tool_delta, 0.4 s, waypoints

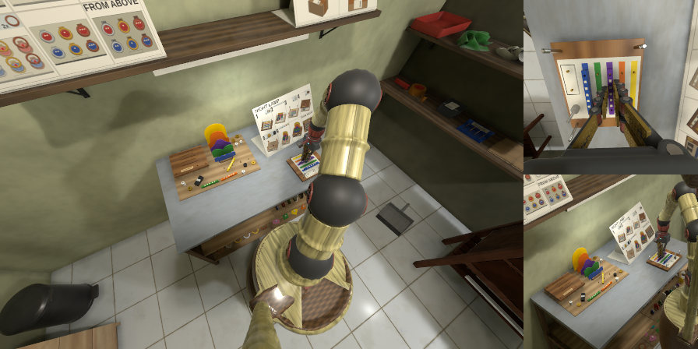R 261 824 625, 0 100 1, -49 0 87, 9. Base. Camera 868, 0 85 53, 100 0 0

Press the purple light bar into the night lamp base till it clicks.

R500500496500501501515 B501500500
